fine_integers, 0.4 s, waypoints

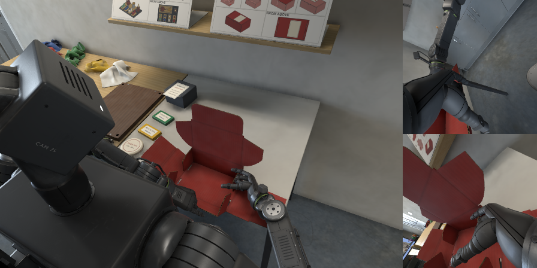R 449 -90 87, -5 100 -7, 97 3 -26, 58, tips 13 -10 103, 13 83 105, 5 37 63, -8 34 56, -18 33 50. L 302 -9 48, 24 4 -97, -10 99 2, 61, tips 13 11 103, 12 -89 104, 5 -36 62, -8 -34 56, -18 -33 50. Base. Camera -62 -314 817, 62 38 -69, 46 -89 -8
44883,-9050,8703,-13431,-10884,-9485,5754,1267,-1022,10330,1310,8317,10481,544,3667,6260,-821,3365,5568,-1795,3274,5011,30164,-934,4836,-1436,28920,400,6072,1296,1070,10302,1242,-8883,10376,542,-3641,6193,-833,-3374,5573,-1818,-3290,5034,0,0,0

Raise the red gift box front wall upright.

45048,-9241,7836,-13509,-10506,-9242,6085,1256,-1070,10370,-24,8505,10148,444,3767,6261,-827,3415,5565,-1770,3244,5028,34237,-1253,6360,-1262,28806,382,6064,1297,1081,10299,1268,-8814,10344,462,-3640,6208,-835,-3379,5596,-1801,-3288,5057,-9,-2,-2
